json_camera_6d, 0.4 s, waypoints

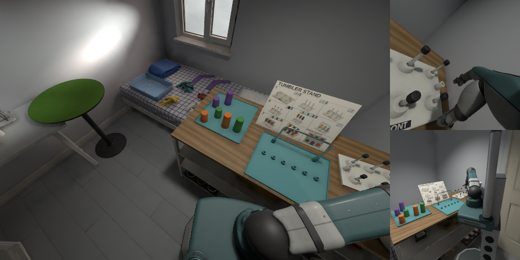R 966 267 617, 27 67 69, 90 -44 7, 88, tips 15 -4 124, 23 97 127, 6 101 125. Base. Camera 765, 0 -61 -79
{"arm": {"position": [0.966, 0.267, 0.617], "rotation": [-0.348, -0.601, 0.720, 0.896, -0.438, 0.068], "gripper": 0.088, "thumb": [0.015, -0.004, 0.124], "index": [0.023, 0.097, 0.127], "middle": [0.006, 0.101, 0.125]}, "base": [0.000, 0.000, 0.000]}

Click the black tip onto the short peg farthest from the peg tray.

{"arm": {"position": [0.977, 0.263, 0.616], "rotation": [-0.215, -0.753, 0.622, 0.969, -0.245, 0.038], "gripper": 0.075, "thumb": [0.015, 0.005, 0.124], "index": [0.023, 0.100, 0.126], "middle": [0.006, 0.093, 0.125]}, "base": [0.000, 0.000, 0.000]}
